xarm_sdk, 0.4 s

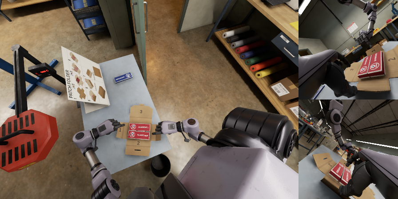R 203 -126 74, 39 43 -82, 55 60 58, 39, tips 15 9 124, 24 82 126, 5 43 74, -11 40 66, -27 37 59. L 414 25 75, -17 -55 -82, 25 78 -58, 39, tips 14 -9 124, 24 -82 126, 5 -44 75, -11 -40 66, -27 -37 59. Base. Camera 199 -40 839, 25 -26 -93, -72 -69 0
right.set_servo_cartesian([202.9, -126.4, 74.2, 144.7, -0.1, 137.8])
right.set_gripper_position(342)
right.move_thumb(14.8, 9.0, 123.8)
right.move_index(23.7, 82.0, 125.8)
right.move_middle(5.0, 43.2, 73.7)
right.move_ring(-11.3, 40.2, 65.9)
right.move_little(-27.0, 37.5, 59.4)
left.set_servo_cartesian([413.6, 24.9, 75.0, -144.6, 0.4, 162.8])
left.set_gripper_position(343)
left.move_thumb(14.2, -9.2, 124.0)
left.move_index(23.7, -82.3, 125.6)
left.move_middle(5.0, -43.5, 74.6)
left.move_ring(-11.3, -40.1, 66.1)
left.move_little(-27.0, -37.4, 59.1)
base.move(0.0, 0.0, 0.0)

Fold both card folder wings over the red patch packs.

right.set_servo_cartesian([214.3, -117.3, 81.1, 144.2, -0.1, 137.9])
right.set_gripper_position(278)
right.move_thumb(14.9, 14.7, 124.8)
right.move_index(23.0, 82.2, 125.8)
right.move_middle(5.0, 43.1, 73.3)
right.move_ring(-11.3, 40.2, 66.0)
right.move_little(-27.1, 37.7, 59.3)
left.set_servo_cartesian([402.1, 15.1, 81.2, -144.1, 0.1, 162.8])
left.set_gripper_position(277)
left.move_thumb(17.8, -16.3, 124.0)
left.move_index(23.6, -82.5, 125.6)
left.move_middle(5.0, -43.5, 74.9)
left.move_ring(-11.3, -40.6, 65.8)
left.move_little(-27.0, -37.5, 59.0)
base.move(0.1, 0.0, 0.0)
